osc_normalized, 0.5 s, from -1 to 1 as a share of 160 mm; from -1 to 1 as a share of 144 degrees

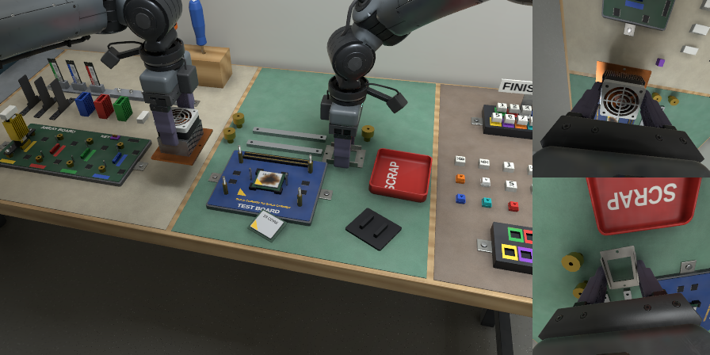R 389 -119 14, 0 0 -100, -100 0 0, 53. L 276 161 117, 0 0 -100, 100 0 0, 68. Base. Camera -335 -205 608, 70 24 -67, 28 -96 -6

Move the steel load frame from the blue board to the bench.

[-0.002, 0.002, -0.003, 0.000, 0.000, 0.000, -0.42, 0.000, 0.000, 0.000, 0.000, 0.000, 0.000, -0.27, 0.000, 0.000, 0.000]
